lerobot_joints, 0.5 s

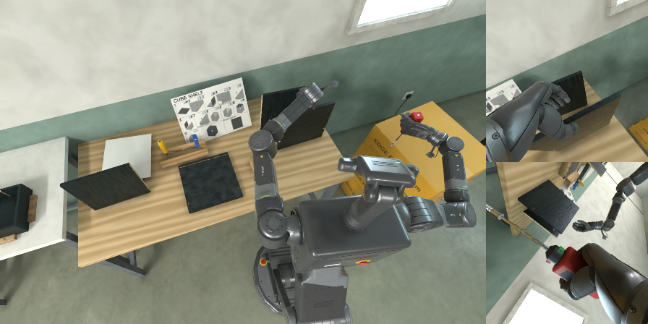R joints 2 59 16 79 -42 55 10, 513 -514 1089, 100 0 -1, 0 100 -3, 0, tips 15 33 121, 20 54 124, 5 41 117, -12 48 119, -27 93 108. L joints 86 0 -72 56 50 -69 71, 649 -89 1101, 6 -34 -94, -99 -16 0, 47, tips 15 -16 124, 21 -78 125, 4 -78 125, -12 -78 122, -28 -81 109. Torso joints 358. Base. Camera -203 323 2033, 51 -4 -86, -11 -99 -2
{"right_j1.pos": 1.6, "right_j2.pos": 59.3, "right_j3.pos": 15.6, "right_j4.pos": 79.0, "right_j5.pos": -41.5, "right_j6.pos": 55.1, "right_j7.pos": 10.4, "right_grip.pos": 0, "right_thumb_x.pos": 15.4, "right_thumb_y.pos": 32.6, "right_thumb_z.pos": 121.1, "right_index_x.pos": 20.5, "right_index_y.pos": 54.3, "right_index_z.pos": 124.3, "right_middle_x.pos": 5.1, "right_middle_y.pos": 41.5, "right_middle_z.pos": 117.3, "right_ring_x.pos": -12.0, "right_ring_y.pos": 47.7, "right_ring_z.pos": 119.5, "right_little_x.pos": -26.9, "right_little_y.pos": 92.5, "right_little_z.pos": 107.9, "left_j1.pos": 85.9, "left_j2.pos": 0.1, "left_j3.pos": -72.0, "left_j4.pos": 55.8, "left_j5.pos": 50.0, "left_j6.pos": -69.3, "left_j7.pos": 71.4, "left_grip.pos": 49, "left_thumb_x.pos": 14.9, "left_thumb_y.pos": -16.2, "left_thumb_z.pos": 124.2, "left_index_x.pos": 21.2, "left_index_y.pos": -77.9, "left_index_z.pos": 125.0, "left_middle_x.pos": 4.1, "left_middle_y.pos": -77.9, "left_middle_z.pos": 124.9, "left_ring_x.pos": -12.3, "left_ring_y.pos": -78.1, "left_ring_z.pos": 122.1, "left_little_x.pos": -27.9, "left_little_y.pos": -80.6, "left_little_z.pos": 109.1, "t1.pos": 358.4, "forward.pos": 0.0, "left.pos": 0.0, "turn_left.pos": 0.0}

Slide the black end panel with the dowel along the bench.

{"right_j1.pos": 1.6, "right_j2.pos": 59.5, "right_j3.pos": 15.5, "right_j4.pos": 79.1, "right_j5.pos": -41.5, "right_j6.pos": 55.0, "right_j7.pos": 10.7, "right_grip.pos": 0, "right_thumb_x.pos": 18.4, "right_thumb_y.pos": 64.2, "right_thumb_z.pos": 108.2, "right_index_x.pos": 19.2, "right_index_y.pos": 33.0, "right_index_z.pos": 114.8, "right_middle_x.pos": 5.0, "right_middle_y.pos": 40.0, "right_middle_z.pos": 116.5, "right_ring_x.pos": -11.8, "right_ring_y.pos": 44.4, "right_ring_z.pos": 118.5, "right_little_x.pos": -27.0, "right_little_y.pos": 93.1, "right_little_z.pos": 107.9, "left_j1.pos": 83.4, "left_j2.pos": 0.5, "left_j3.pos": -72.8, "left_j4.pos": 56.5, "left_j5.pos": 48.1, "left_j6.pos": -67.5, "left_j7.pos": 72.4, "left_grip.pos": 44, "left_thumb_x.pos": 15.4, "left_thumb_y.pos": -20.7, "left_thumb_z.pos": 123.7, "left_index_x.pos": 21.2, "left_index_y.pos": -75.9, "left_index_z.pos": 125.0, "left_middle_x.pos": 4.1, "left_middle_y.pos": -76.4, "left_middle_z.pos": 124.9, "left_ring_x.pos": -12.3, "left_ring_y.pos": -76.0, "left_ring_z.pos": 122.1, "left_little_x.pos": -27.9, "left_little_y.pos": -77.6, "left_little_z.pos": 109.1, "t1.pos": 358.5, "forward.pos": 0.0, "left.pos": 0.2, "turn_left.pos": 0.0}
